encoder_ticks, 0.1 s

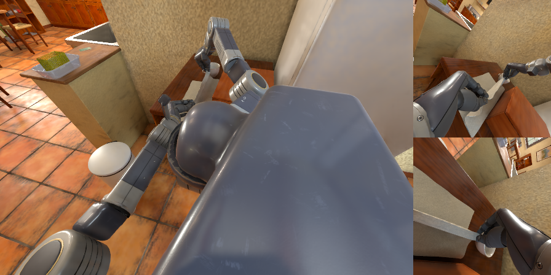R joints 95 87 -59 39 72 -70 -58, 261 -842 92, -21 -38 -90, 96 -23 -13, 0, tips 14 40 126, 19 54 126, 2 49 126, -12 47 122, -28 48 109. L joints -55 75 -77 35 34 -11 126, 248 -549 91, -49 -84 -21, -87 48 13, 0, tips 14 -41 125, 22 -49 125, 4 -52 126, -13 -47 122, -27 -49 110. Torso joints 548. Camera 53 -79 476, 17 -62 -76, -96 -27 0
3129,3033,1376,2491,2864,1253,1391,0,14,40,126,19,54,126,2,49,126,-12,47,122,-28,48,109,1428,2898,1172,2451,2437,1923,3484,0,14,-41,125,22,-49,125,4,-52,126,-13,-47,122,-27,-49,110,548

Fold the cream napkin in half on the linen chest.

3097,3025,1346,2482,2839,1278,1411,0,19,73,110,20,36,118,5,38,120,-12,48,122,-28,48,109,1408,2861,1270,2426,2323,1890,3540,0,19,-71,110,19,-33,118,5,-42,121,-13,-48,122,-27,-49,110,547
